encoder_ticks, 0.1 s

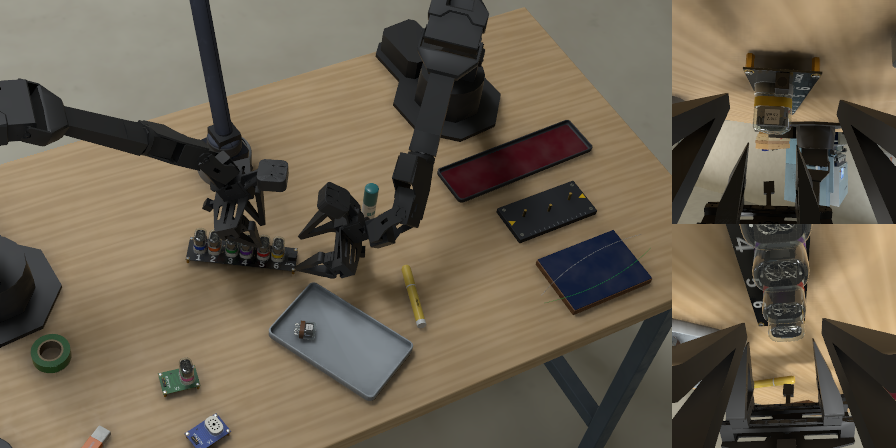R joints 76 9 115 -22 32 40, 209 -48 73, 30 38 -87, -79 61 -1, 46. L joints 48 32 96 65 61 -118, 260 7 42, -48 -64 -59, 80 -60 0, 66. Camera 1204 -659 1577, -49 38 -78, 54 84 7
2910,2147,3351,1793,2408,2504,46,2594,2416,3141,2788,2738,702,66

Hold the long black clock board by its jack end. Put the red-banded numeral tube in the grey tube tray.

2909,2160,3351,1781,2390,2517,46,2598,2423,3141,2795,2728,699,66
